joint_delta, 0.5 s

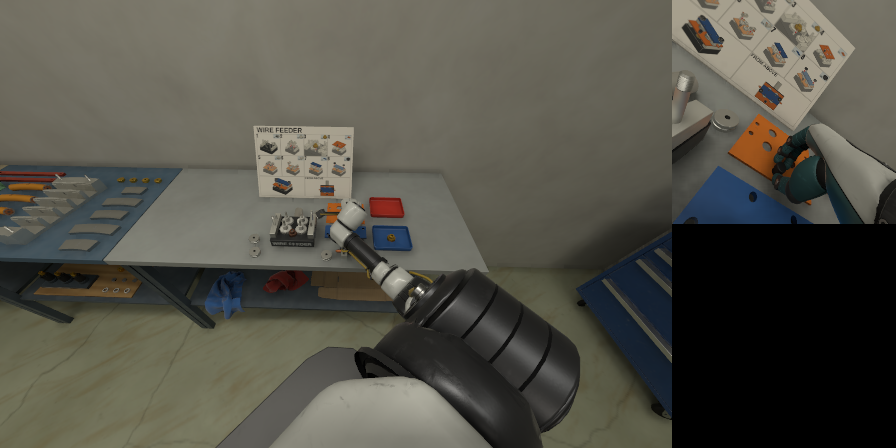R joints 7 29 82 -10 -54 54, 491 -518 24, 17 -16 -97, 69 -68 24, 12, tips 15 33 124, 25 61 126, 6 60 125, -10 42 56, -22 42 51. Torso joints 432. Base. Head -43 47. Camera 51 -59 675, 50 -46 -73, -68 -74 0

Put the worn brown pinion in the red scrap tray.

R525503621559368410518t500490500i499509499m500510500r500499508l501497506 B500500500
